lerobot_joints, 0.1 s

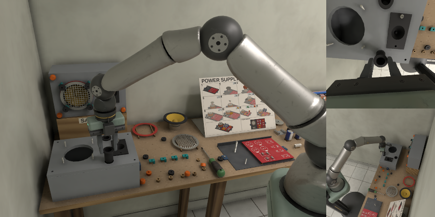R joints -2 47 -2 77 2 56 46, 663 10 176, 0 0 -100, -73 -69 0, 36. Torso joints 566. Base. Camera 295 597 670, 26 -85 -45, -95 -31 4
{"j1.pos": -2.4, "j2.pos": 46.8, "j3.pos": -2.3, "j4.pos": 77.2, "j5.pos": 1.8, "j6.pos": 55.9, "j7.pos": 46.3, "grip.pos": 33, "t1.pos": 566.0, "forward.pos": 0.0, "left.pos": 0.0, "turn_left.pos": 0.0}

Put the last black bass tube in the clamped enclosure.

{"j1.pos": -2.5, "j2.pos": 47.0, "j3.pos": -2.3, "j4.pos": 77.5, "j5.pos": 1.8, "j6.pos": 55.5, "j7.pos": 46.3, "grip.pos": 0, "t1.pos": 565.9, "forward.pos": -0.1, "left.pos": 0.0, "turn_left.pos": 0.0}
